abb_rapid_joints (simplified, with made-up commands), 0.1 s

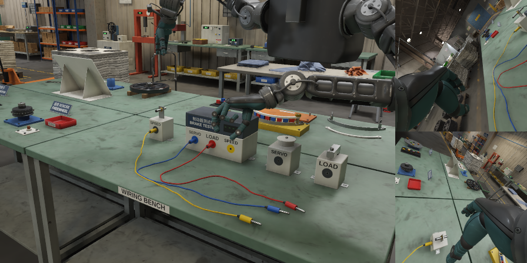R joints -4 122 1 126 -85 96 -28, 363 -460 391, 8 3 -100, -42 -91 -6, 96, tips 15 -12 123, 21 106 124, 4 106 125, -13 107 122. L joints 35 53 -57 119 32 -32 10, 526 98 224, 46 -14 -88, -50 78 -38, 33, tips 15 -23 124, 24 -71 125, 6 -71 125, -10 -40 66. Torso joints 463. Base. Camera 1195 766 536, -61 -72 -32, -77 64 1
T_ROB_R: MoveAbsJ [-4.4,122.2,0.9,126.4,-84.9,96.0,-28.1], v10, fine, tool0;
T_ROB_R: g_MoveTo 96.0;
T_ROB_R: Set_thumb [14.9,-12.0,123.1];
T_ROB_R: Set_index [21.1,105.6,124.2];
T_ROB_R: Set_middle [3.9,106.3,125.3];
T_ROB_R: Set_ring [-12.5,106.7,121.6];
T_ROB_L: MoveAbsJ [34.8,53.0,-57.4,118.5,31.7,-32.4,9.5], v10, fine, tool0;
T_ROB_L: g_MoveTo 33.5;
T_ROB_L: Set_thumb [15.1,-22.6,124.4];
T_ROB_L: Set_index [23.8,-71.0,125.2];
T_ROB_L: Set_middle [5.9,-71.1,125.0];
T_ROB_L: Set_ring [-10.0,-40.0,65.8];
Set_torso [463.2];
Set_base [0.0,0.0,0.0];

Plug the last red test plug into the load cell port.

T_ROB_L: MoveAbsJ [49.2,59.6,-74.0,115.5,58.5,-24.5,-21.3], v800, fine, tool0;
T_ROB_L: g_MoveTo 33.3;
T_ROB_L: Set_thumb [15.1,-22.7,124.4];
T_ROB_L: Set_index [23.7,-70.8,125.1];
T_ROB_L: Set_middle [5.8,-71.0,125.0];
T_ROB_L: Set_ring [-10.1,-40.0,65.8];
Set_base [-0.1,-0.1,0.0];
